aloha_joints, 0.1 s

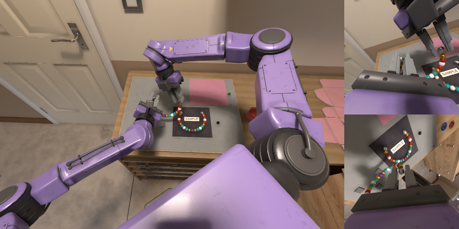R joints 97 49 70 95 60 127 54, 439 -279 967, -45 -17 -88, -71 -52 47, 21. L joints 58 11 86 98 -34 56 45, 495 -194 975, 73 -65 -22, -67 -62 -41, 14. Torso joints 802. Base. Head -32 58. Camera 109 -37 1503, 44 -28 -85, -54 -84 0
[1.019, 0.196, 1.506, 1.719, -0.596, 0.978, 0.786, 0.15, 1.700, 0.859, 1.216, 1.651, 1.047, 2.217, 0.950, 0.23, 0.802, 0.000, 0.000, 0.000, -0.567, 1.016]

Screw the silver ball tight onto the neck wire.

[1.019, 0.196, 1.506, 1.719, -0.596, 0.977, 0.787, 0.00, 1.754, 0.845, 1.146, 1.649, 1.115, 2.165, 0.351, 0.23, 0.802, 0.000, 0.000, 0.000, -0.566, 1.016]
